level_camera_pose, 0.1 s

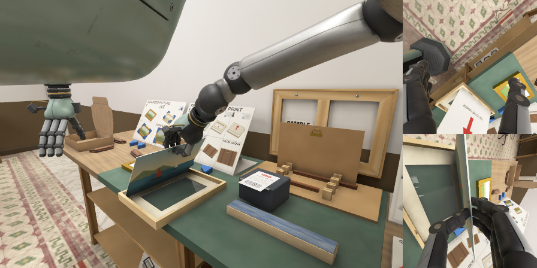R -90 199 628, -51 69 51, -50 -72 48, 0, tips 0 -7 143, 23 6 146, 0 6 146, -23 6 146. L -427 177 628, -1 100 1, -2 -1 100, 126, tips 0 84 140, 23 -82 142, 0 -83 142, -23 -82 142. Base. Camera 368, -1 24 97, 100 2 0
R478550407449569551450428548000t500500500i500500500m500500500r500500500 L393544407499600501498499600126t500500500i500500500m500500500r500500500 B500500500

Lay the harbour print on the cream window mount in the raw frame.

R482555403448568551451427548000t500524486i500483491m500485492r500482491 Lt500499500i500501500
